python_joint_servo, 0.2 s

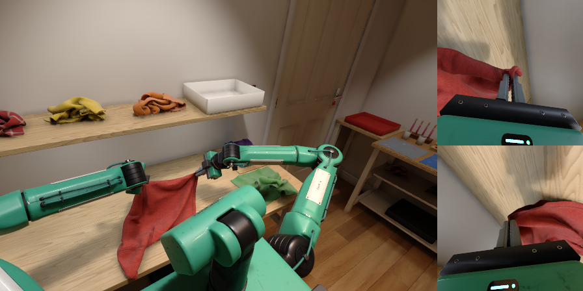R joints 135 63 -121 125 -93 48 -15, 568 -228 141, 60 35 -71, -80 27 -54, 3. L joints 123 30 -103 115 71 -66 153, 602 26 179, 70 -21 -68, 56 -43 71, 7. Torso joints 391. Base. Camera -118 170 757, 70 -51 -51, -56 -83 7
right.servo_j([2.349, 1.095, -2.114, 2.182, -1.630, 0.846, -0.258])
right.gripper.move(0.003)
left.servo_j([2.144, 0.518, -1.793, 2.006, 1.245, -1.145, 2.664])
left.gripper.move(0.007)
torso.move(0.391)
base.move(0.000, 0.000, 0.000)

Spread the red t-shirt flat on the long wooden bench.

right.servo_j([2.293, 1.082, -2.145, 2.129, -1.714, 0.805, -0.272])
right.gripper.move(0.005)
left.servo_j([2.075, 0.462, -1.817, 1.916, 1.195, -1.109, 2.660])
left.gripper.move(0.006)
torso.move(0.392)
